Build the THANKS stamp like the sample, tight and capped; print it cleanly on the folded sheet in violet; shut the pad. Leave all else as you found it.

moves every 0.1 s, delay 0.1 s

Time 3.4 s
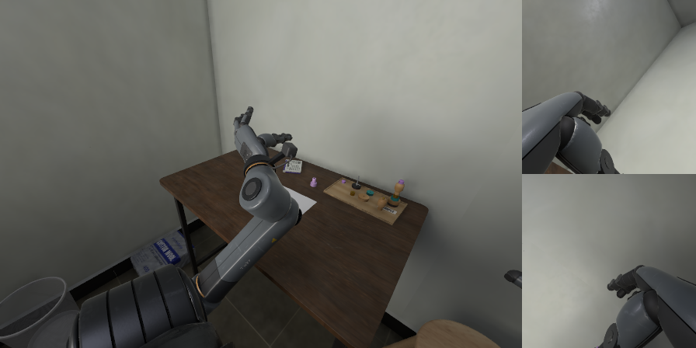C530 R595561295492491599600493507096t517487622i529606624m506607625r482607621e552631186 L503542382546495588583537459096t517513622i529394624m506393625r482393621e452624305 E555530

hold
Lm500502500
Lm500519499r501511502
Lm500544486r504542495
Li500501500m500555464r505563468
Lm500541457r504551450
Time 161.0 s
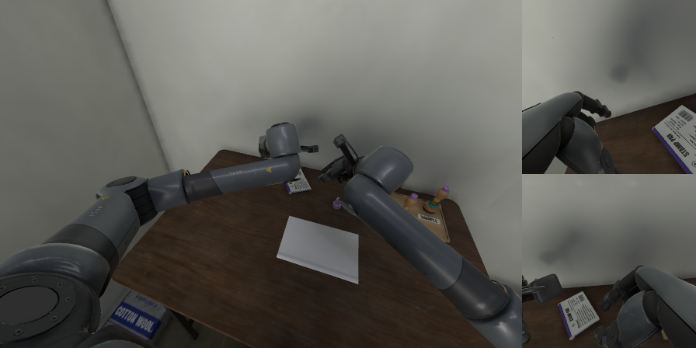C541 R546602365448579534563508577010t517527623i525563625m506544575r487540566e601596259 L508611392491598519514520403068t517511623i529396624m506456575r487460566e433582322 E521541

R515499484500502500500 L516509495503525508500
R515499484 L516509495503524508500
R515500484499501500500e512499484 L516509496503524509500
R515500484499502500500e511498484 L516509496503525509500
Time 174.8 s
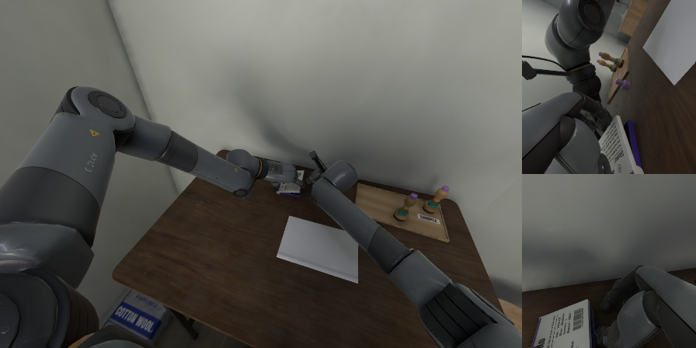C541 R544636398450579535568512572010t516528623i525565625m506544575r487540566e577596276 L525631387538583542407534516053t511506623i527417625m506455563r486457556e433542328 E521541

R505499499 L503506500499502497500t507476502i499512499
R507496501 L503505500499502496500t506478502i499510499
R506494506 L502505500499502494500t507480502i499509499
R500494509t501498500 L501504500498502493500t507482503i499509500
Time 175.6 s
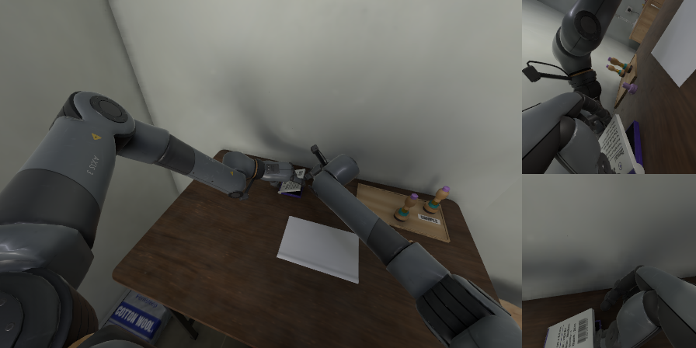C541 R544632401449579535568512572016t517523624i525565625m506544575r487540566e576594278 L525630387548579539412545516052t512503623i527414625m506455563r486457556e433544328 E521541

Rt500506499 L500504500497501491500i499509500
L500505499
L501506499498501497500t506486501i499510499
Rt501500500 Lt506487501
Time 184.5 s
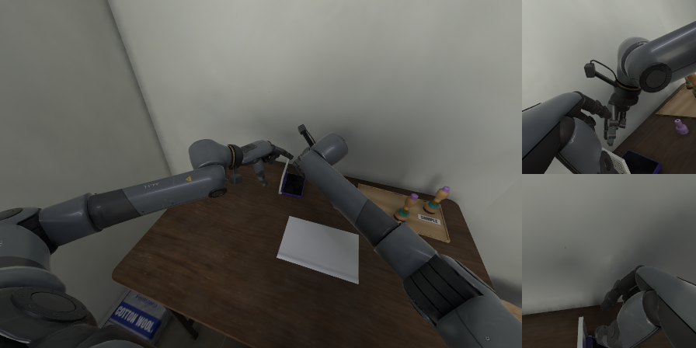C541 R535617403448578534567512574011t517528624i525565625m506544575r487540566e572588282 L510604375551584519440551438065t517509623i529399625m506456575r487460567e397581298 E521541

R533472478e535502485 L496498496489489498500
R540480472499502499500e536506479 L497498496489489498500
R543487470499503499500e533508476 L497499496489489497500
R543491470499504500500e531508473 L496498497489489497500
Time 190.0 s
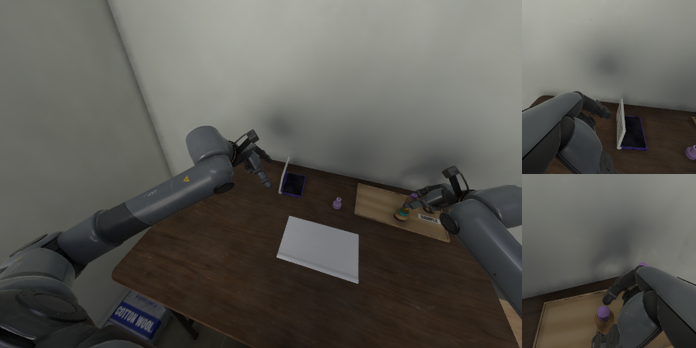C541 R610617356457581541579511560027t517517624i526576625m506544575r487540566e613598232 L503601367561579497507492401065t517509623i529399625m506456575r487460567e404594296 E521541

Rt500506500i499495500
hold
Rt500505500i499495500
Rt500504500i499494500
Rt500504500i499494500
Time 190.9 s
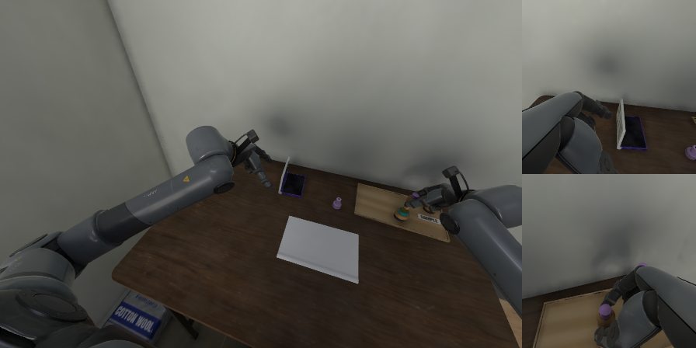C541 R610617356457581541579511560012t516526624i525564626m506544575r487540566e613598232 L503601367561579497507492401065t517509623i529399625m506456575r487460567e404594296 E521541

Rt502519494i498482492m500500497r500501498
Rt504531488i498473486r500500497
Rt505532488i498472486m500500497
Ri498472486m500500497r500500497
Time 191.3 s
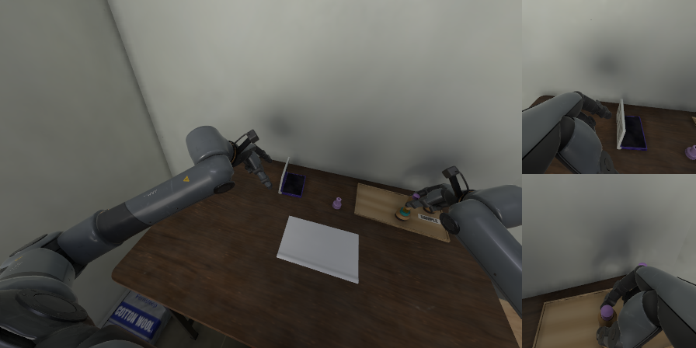C541 R610617356457581541579511560008t514528623i525562624m506544572r487540564e613598232 L503601367561579497507492401065t517509623i529399625m506456575r487460567e404594296 E521541

Rm500500497r500500497
Rm500500497r500500497
Ri498471486m500500497r500500497
hold
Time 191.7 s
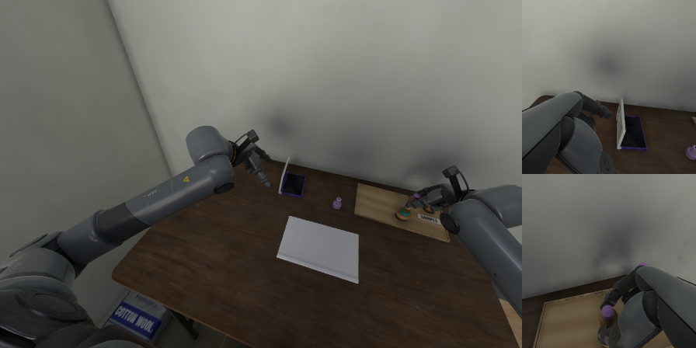C541 R610617356457581541579512560008t513529623i525562624m506544568r487540561e613598232 L503601367561579497507492401065t517509623i529399625m506456575r487460567e404594296 E521541

R501495500t509530488m500500497r500501497
R500488500
R494483503
R485481507m500501498r500501499
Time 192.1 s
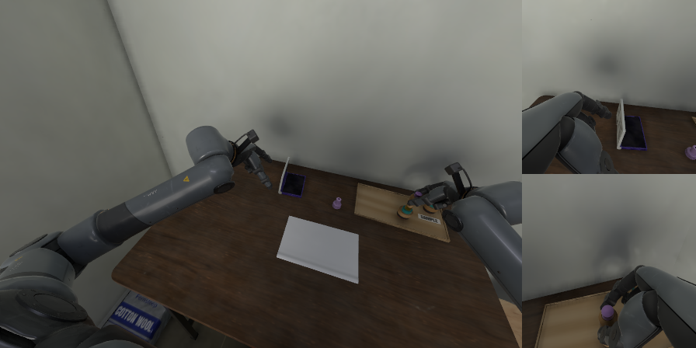C541 R610614356457581541579511560007t514529623i525562624m506544565r487541557e613597232 L503601367561579497507492401065t517509623i529399625m506456575r487460567e404594296 E521541

R473482513500498500500
R462484519
R455488522500497500500e490498529
R452491523500497500500e488498531
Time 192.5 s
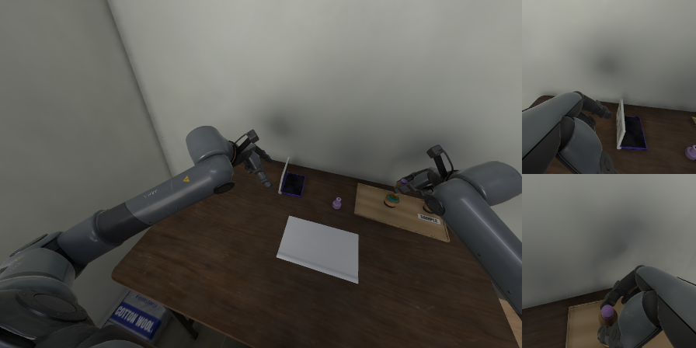C541 R597607362456581540578511562008t514529623i525562624m506545564r487542557e611596240 L503601367561579498507492401065t517509623i529399625m506456575r487460567e404594296 E521541

R451492524500497500500e484499532
R450494524500496501500e481499533
R450494525500496500500e480497532
R449495525500496500500e478496533
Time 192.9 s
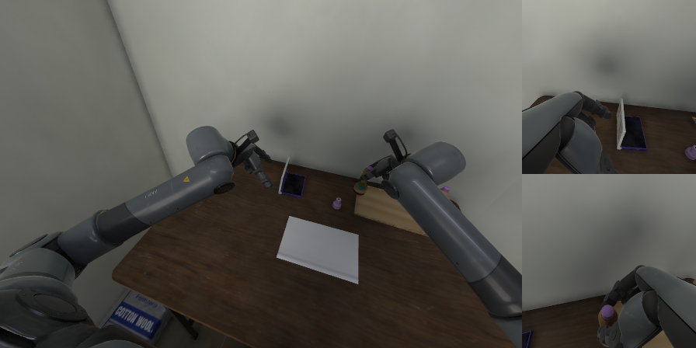C541 R575605372454581537574512566008t514529623i525562624m506545563r487542557e605596254 L503601367561579498507492401065t517509623i529399625m506456575r487460567e404594296 E521541

R450495524501497500500e476495531
R450496524501496501500t510530488r500501500e474494530
R451498524500496501500e473492529
R450500524500497500500e470491528
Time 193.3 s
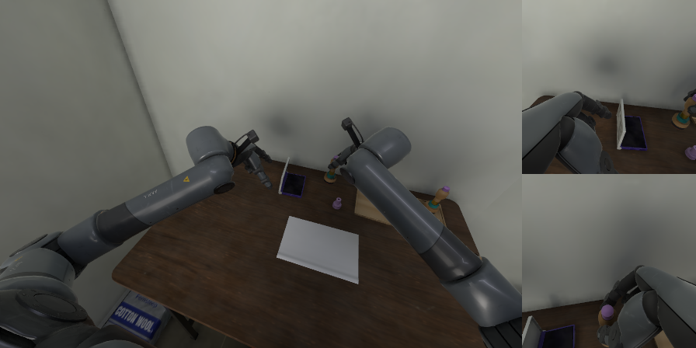C541 R554603383452580535570512570008t515529623i525562624m506545563r486543557e594593267 L503601367561579498507492401065t517509623i529399625m506456575r487460567e404594296 E521541

R455502522500498500500e471491524
R461504518501498500500e474493519
R473508513e481497512
R485512507
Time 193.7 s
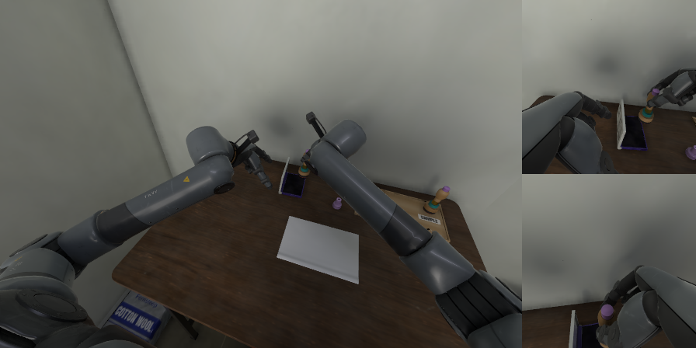C541 R535604391451581533568512573008t516529623i525562624m506545563r486543557e582590278 L503601367561579497507492401065t517509623i529399625m506456575r487460567e404594296 E521541

R495511503
hold
hold
hold
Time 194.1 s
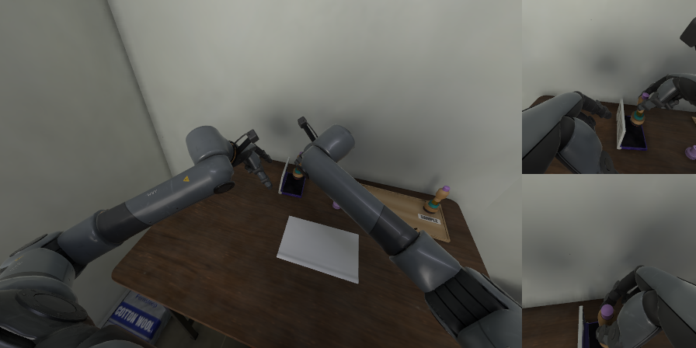C541 R532608393451580533568511573008t516529623i525562624m506545563r486543557e578590279 L503601367561579497507492401065t517509623i529399625m506456575r487460567e404594296 E521541

hold
R500501500
R497506500499500499500
R495512501498500499500
R495513501498500499500
R497513501498500499500
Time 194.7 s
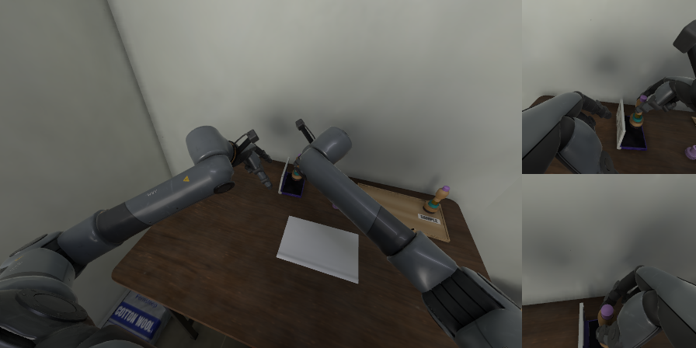C541 R531610393451581532568512572008t516529623i525562624m506545563r486543557e577590279 L503601367561579497507492401065t517509623i529399625m506456575r487460567e404594296 E521541

R499510500
R500507500
R500506500
R500506500
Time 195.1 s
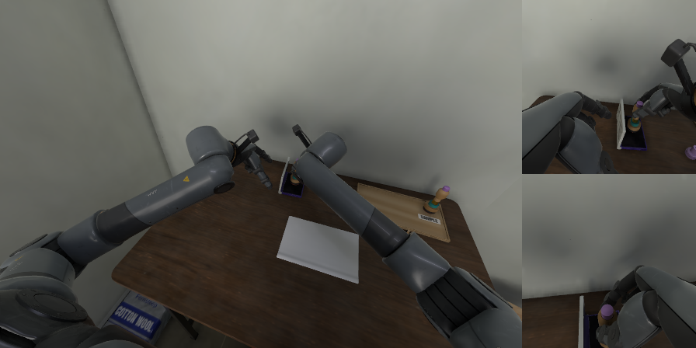C541 R531615393452582531568513572008t516529623i525562624m506545563r486543557e576591279 L503601367561579497507492401065t517509623i529399625m506456575r487460567e404594296 E521541

hold
hold
hold
R500504500
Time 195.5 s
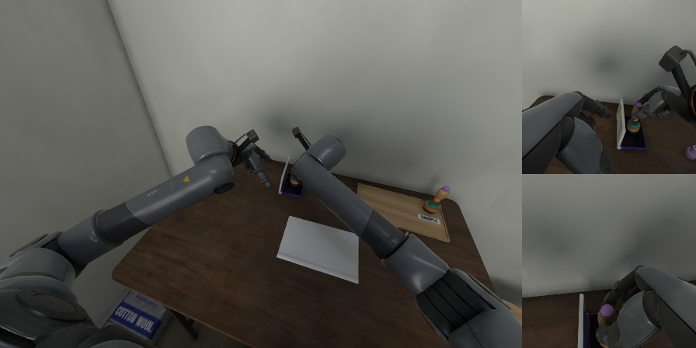C541 R531616393452582531568512572008t516529623i525562624m506545563r486543557e576592279 L503601367561579498507492401065t517509623i529399625m506456575r487460567e404594296 E521541

R500505500
hold
R501505500
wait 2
R501498500
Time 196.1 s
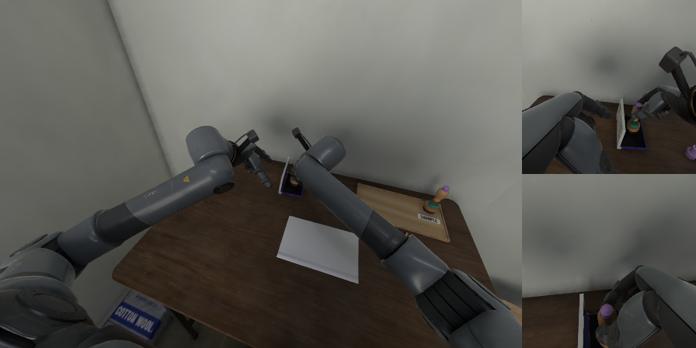C541 R531616394452582531568512572008t516529623i525562624m506545563r486543557e576592279 L503601368561579498507492401065t517509623i529399625m506456575r487460567e404594296 E521541

R501490498
R501483491
R503481481500501500500e514502493
R506487465500503500500e520511483
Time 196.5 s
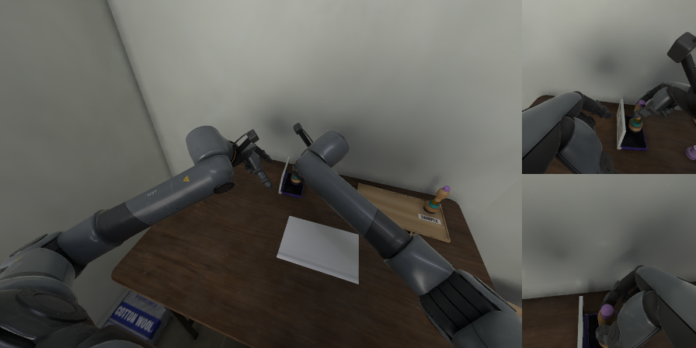C541 R531612390452582531568513572008t516529623i525562624m506545563r486543557e577591278 L503601367561579497507491401065t517509623i529399625m506456575r487460567e404594296 E521541

R508493453500504500500e523519474
R509497446500504500500e523522468
R509497444500504500500e521521467
R509497442499504500500e518519466
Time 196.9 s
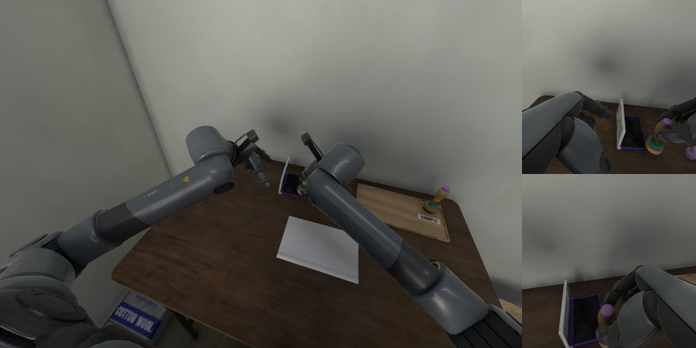C541 R535609371454582534572512568008t516529623i525562624m506545563r486543557e586599269 L503601367561579497507492401065t517509623i529399625m506456575r487460567e404594296 E521541

R509497442499505500500e516517466
R508497443499505500500e515514465
R508497446499504500500
R507498452499504500500
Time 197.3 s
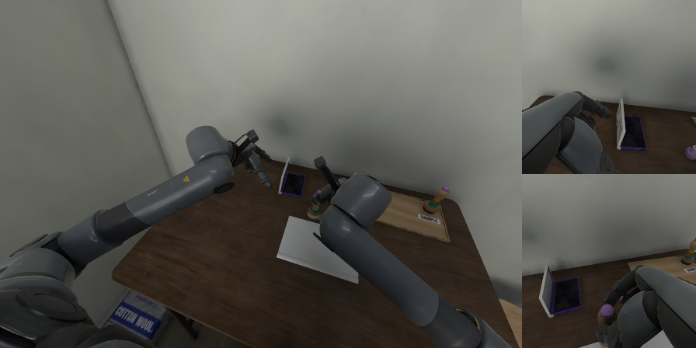C541 R539608347456582537577512563008t516529623i525562624m506545563r486543557e594606254 L503601367561579497507492401065t517509623i529399625m506456575r487460567e404594296 E521541

R506500461499503500500
R504507474
R502512487500501499500
R500509495
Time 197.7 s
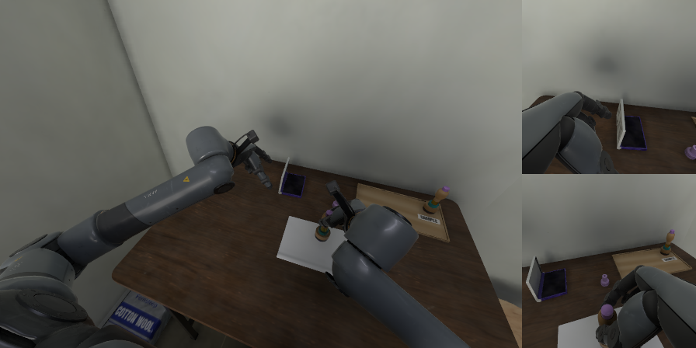C541 R541610333458582539579512560008t516529623i525562624m506545563r486543557e597610242 L503601367561579497507492401065t517509623i529399625m506456575r487460567e404594296 E521541

hold
hold
R500500500
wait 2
R501507500
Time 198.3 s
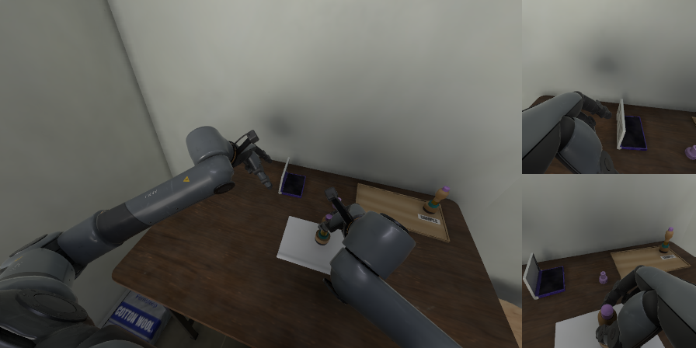C541 R541611332459582539580512559008t516529623i525562624m506545563r486543557e597611240 L503601367561579497507492401065t517509623i529399625m506456575r487460567e404594296 E521541

R501515500e504500492
R501517500
R500513500
R500510500
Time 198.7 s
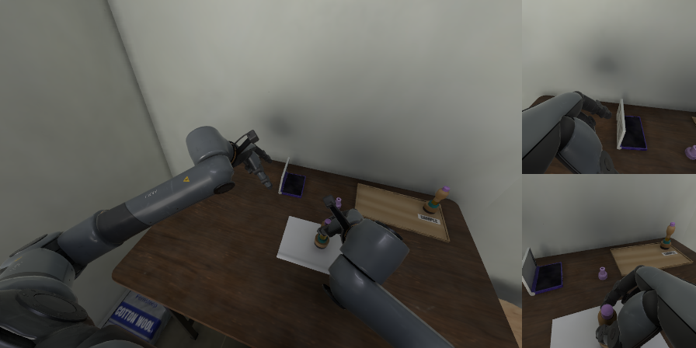C541 R542617332459582539580512559008t516529623i525562624m506545563r486543557e598611237 L503601367561579497507492401065t517509623i529399625m506456575r487460567e404594296 E521541

R500508500
R500507500
R500507500
hold
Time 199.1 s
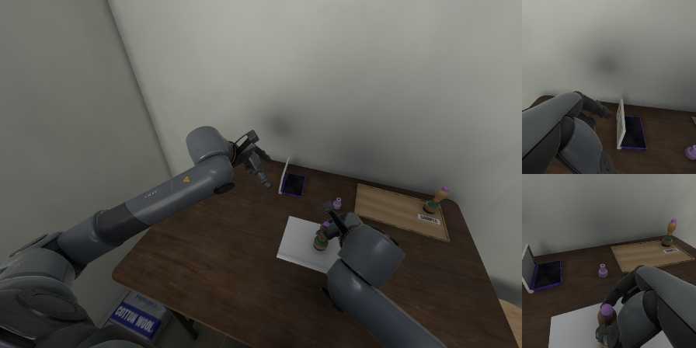C541 R542619332459582540580511560008t517529623i525562624m506545563r486543557e598612236 L503601368561579498507492401065t517509623i529399625m506456575r487460567e404594296 E521541

hold
hold
R500502500
R500498500
R501491500
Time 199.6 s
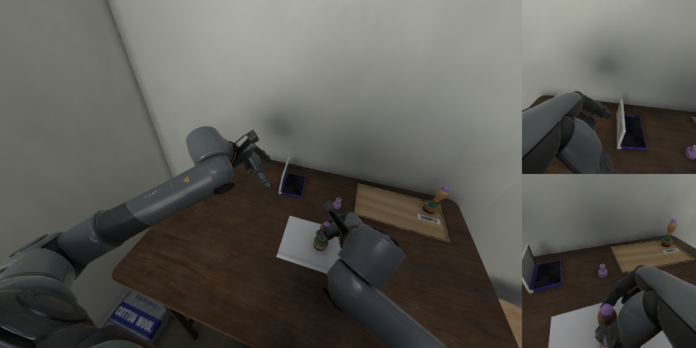C541 R542619332459582539580512560008t517529623i525562624m506545563r486543557e598612236 L503601367561579498507492401065t517509623i529399625m506456575r487460567e404594296 E521541

R504485501
R515484505
R528487509e514490497
R540491513e518487492
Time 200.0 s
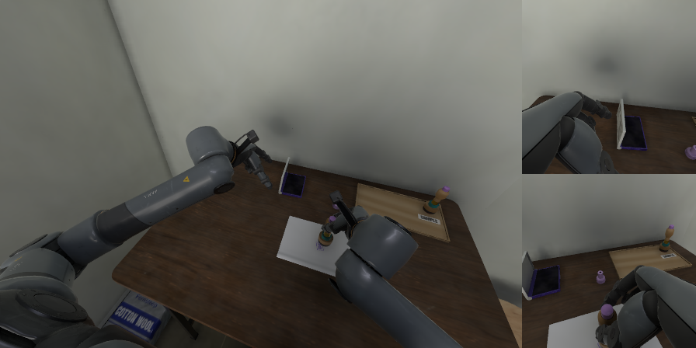C541 R546614334459582539580512559008t516529623i525562624m506545563r486543557e599611237 L503601367561579497507492401065t517509623i529399625m506456575r487460567e404594296 E521541

R547492515e518487490
R550493516501500499500e517487490
R551494517
R552496517
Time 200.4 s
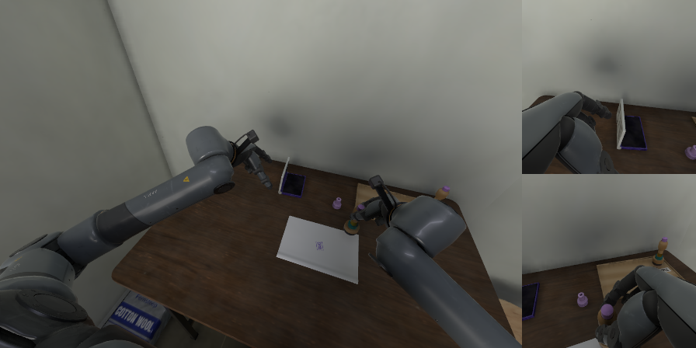C541 R566611341459582539579511560008t516529623i525562624m506545563r486543557e606605234 L503601367561579497507492401065t517509623i529399625m506456575r487460567e404594296 E521541

R553498518500500500500
R553500518
R551501517
R549502516e509487501
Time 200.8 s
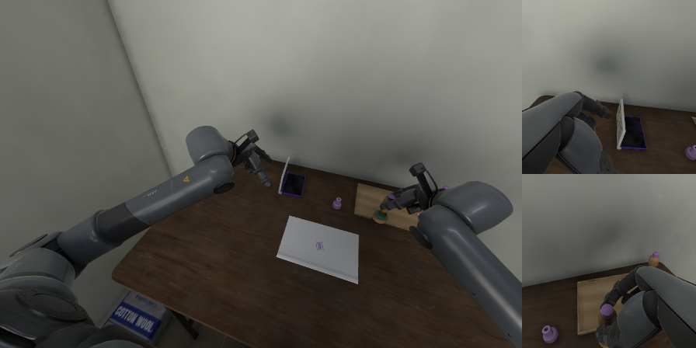C541 R589610348458582539579512560008t516529623i525562624m506545563r486543557e611600232 L503601367561579497507492401065t517509623i529399625m506456575r487460567e404594296 E521541

R547503515
R541506513 L500500500
R530510510
R517512506
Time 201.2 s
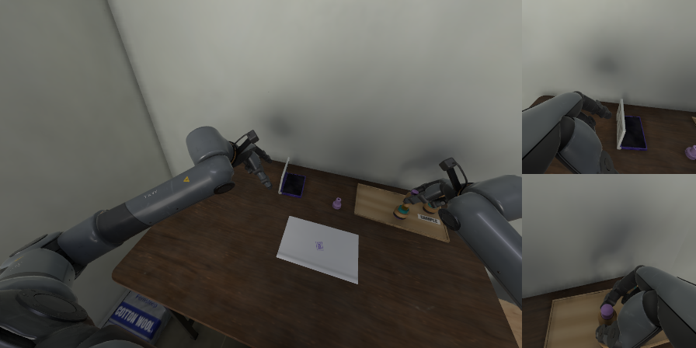C541 R607613355458582539579512560008t516529623i525562624m506545563r486543557e614596233 L503601367561579497507492401065t517509623i529399625m506456575r487460567e404594296 E521541

R506513502
R501512500
R499509500
R499505499
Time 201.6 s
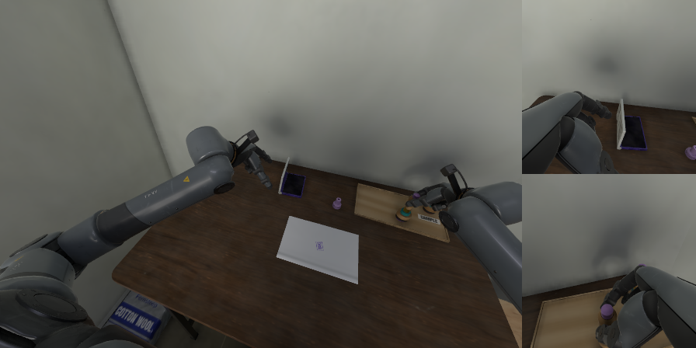C541 R610618356459582539579511560008t516529623i525562624m506545563r486543557e613597233 L503601367561579497507492401065t517509623i529399625m506456575r487460567e404594296 E521541

R500503499
hold
hold
R500500500500500500500
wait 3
